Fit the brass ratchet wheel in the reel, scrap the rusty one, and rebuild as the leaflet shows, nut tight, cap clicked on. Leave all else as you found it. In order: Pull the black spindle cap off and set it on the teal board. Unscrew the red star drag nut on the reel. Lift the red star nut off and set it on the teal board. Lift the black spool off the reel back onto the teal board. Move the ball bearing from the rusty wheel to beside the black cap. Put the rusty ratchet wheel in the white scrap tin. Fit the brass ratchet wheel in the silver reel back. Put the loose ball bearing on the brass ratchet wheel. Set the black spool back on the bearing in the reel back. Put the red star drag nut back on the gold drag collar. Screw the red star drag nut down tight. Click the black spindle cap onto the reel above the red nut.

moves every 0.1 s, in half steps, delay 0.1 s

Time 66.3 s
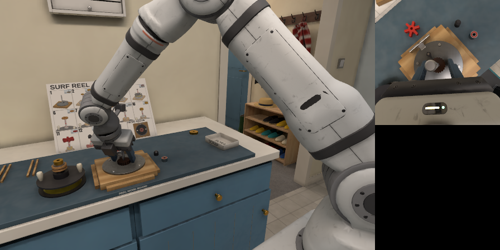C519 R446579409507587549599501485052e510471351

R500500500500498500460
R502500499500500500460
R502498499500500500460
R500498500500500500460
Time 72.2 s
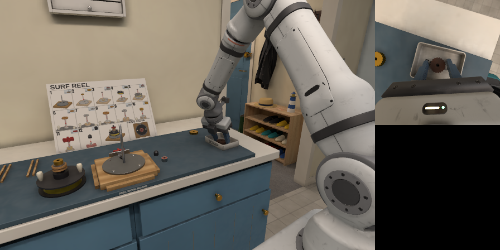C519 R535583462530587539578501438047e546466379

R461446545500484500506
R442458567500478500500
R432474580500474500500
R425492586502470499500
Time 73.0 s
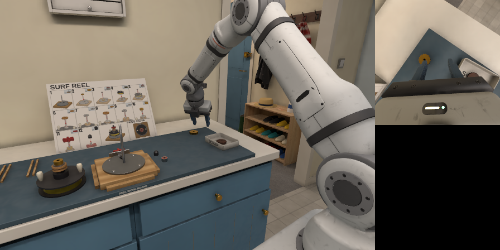C519 R511576489517587546594500465053e537480391

R478534525502490501500
R492520509
hold
hold
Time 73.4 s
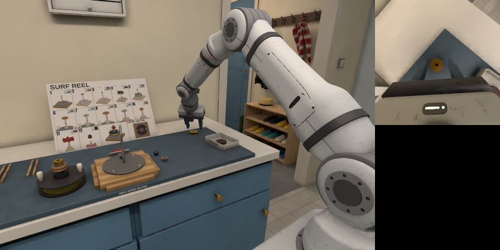C519 R507581494514587548596501471053e536484394

hold
hold
hold
R498506501
R496512501
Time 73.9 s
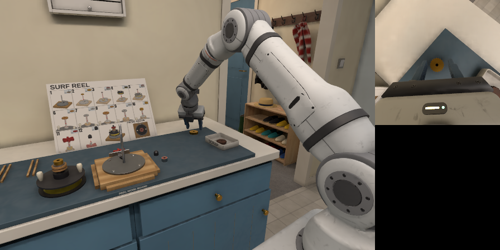C519 R507582494514587548596501471053e535484394

R496518501
R499518502
R500514500
R500510500
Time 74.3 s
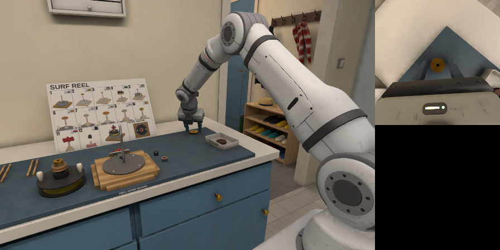C519 R506585494514587548596501471053e535486396

R499506498
hold
hold
R500500500500498500460
R500500500500498500460
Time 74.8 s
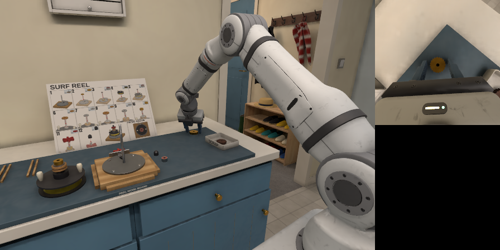C519 R506586494514587548596501471053e534486396

R502500499500500500460
R502498499500500500460
R500498500500500500460
hold
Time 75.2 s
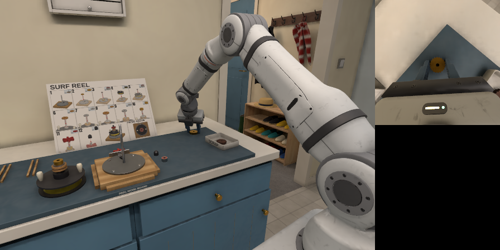C519 R506586494514587548596501472040e535486396

hold
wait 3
R495482491
R486466479
R471446456500498500500
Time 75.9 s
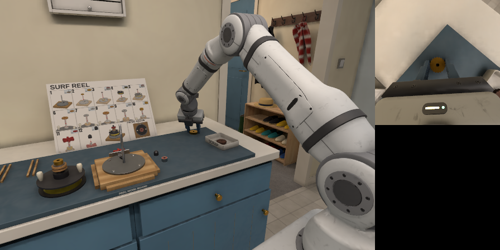C519 R505584493514587548596501472040e534484394

R456438436
R444434421500496500500
R440436415500496500500
R440442415500496500500
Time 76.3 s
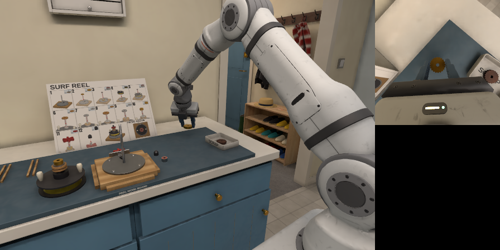C519 R498574482513587548596501473040e533477385

R440444413498496501500
R439446411498496501500
R438448410500496500500
R436452410500496500500
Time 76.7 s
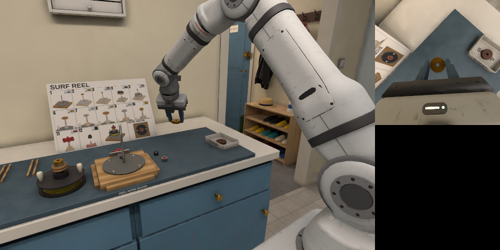C519 R484561462511587549597501476040e531466370

R435452411500496500500
R436454410500496500500
R436456410500496500500
R436458408500496500500
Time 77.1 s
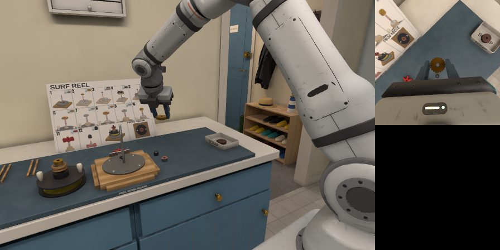C519 R472553446510586549598501479040e530463361

R433460407498496501500
R433464407500496500500
R435470406500494500500
R436482408
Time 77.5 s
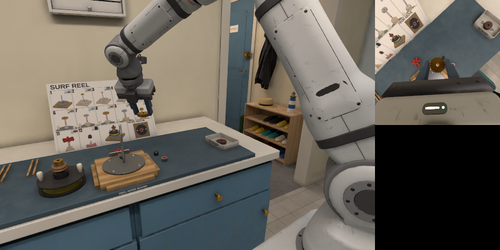C519 R457544425508586550598501482040e527460350

R441492417498496501500
R456508440
R475520465500498500500
R492518486
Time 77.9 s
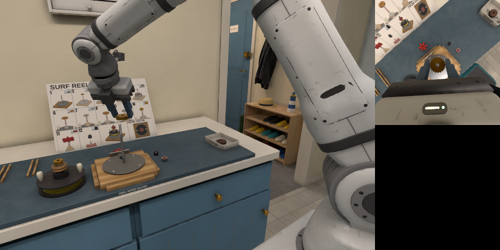C519 R447543411507587549599501484040e523461346

hold
hold
hold
hold
hold
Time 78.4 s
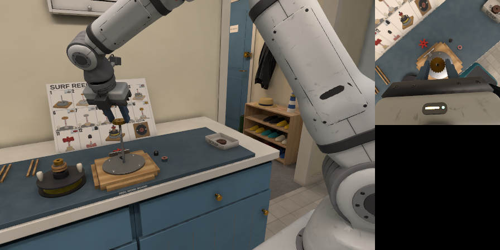C519 R446545409507587550599501485040e522461345

hold
R500500500
R500504500
R500508500
R500510500
R500512500
R500512500
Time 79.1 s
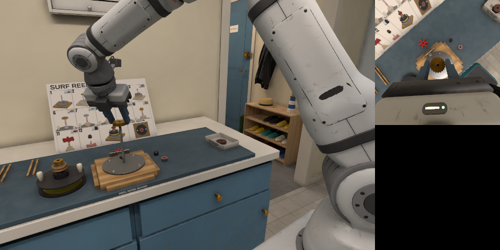C519 R446547409507587550599501485040e522462346

R500510500501500502500
R502510499499500504500
R502510499500500506500
R502510499502500506500
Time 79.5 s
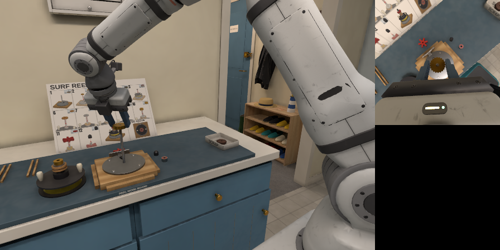C519 R446549409505587549599503485040e522461346

R502510499502500506500
R501512498
R502512499501500502500
R502512499
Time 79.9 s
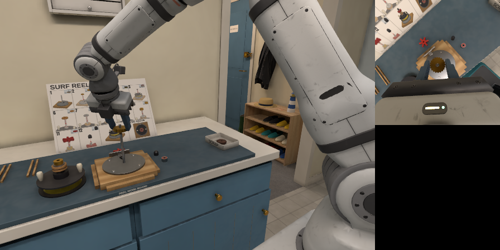C519 R446552409502586550599506485040e522461346

R502512499
R502512499
R502512499499500498500
R500510500498500492500
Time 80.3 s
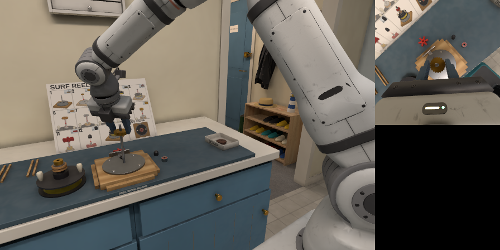C519 R446554409502586550599507485040e521462346

R500510500497500488500
hold
hold
R499496498502500499500
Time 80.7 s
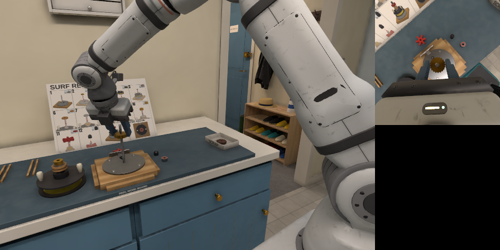C519 R446556409507587549599501485040e519464347

R499498498
hold
hold
R500510500
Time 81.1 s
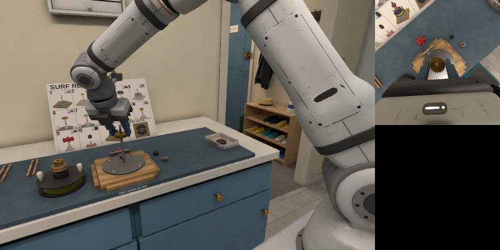C519 R446556409507586550599501485040e519464347

R500526500
R500548500
R500562500
R500572500
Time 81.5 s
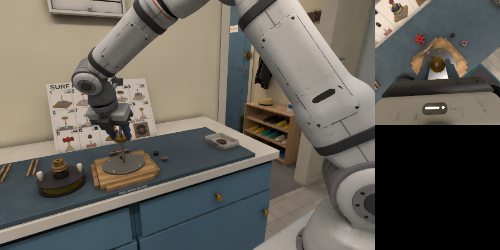C519 R446563409507587550599501485040e516466348

R502572499
R502560499
R500544500
R500526500
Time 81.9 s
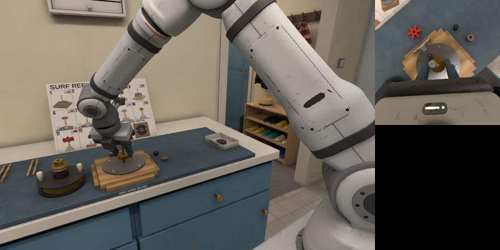C519 R446575409507586550599501485040e512470350

R500514500
R502504499
hold
hold
